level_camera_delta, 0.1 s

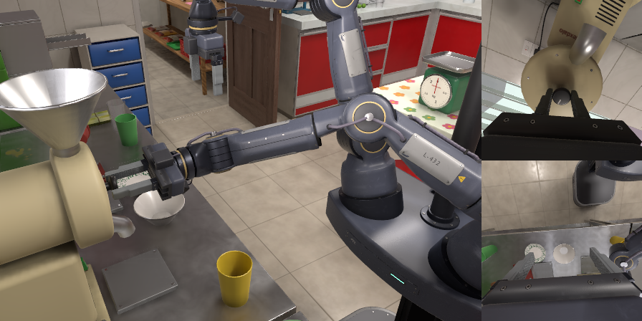R -86 342 923, 0 100 0, 51 0 -86, 110. L -243 434 621, -86 1 -50, 48 31 -82, 35. Camera 1553, 0 52 85, 100 1 0

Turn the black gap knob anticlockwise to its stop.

R500500500500500500500 L500498499510499507465
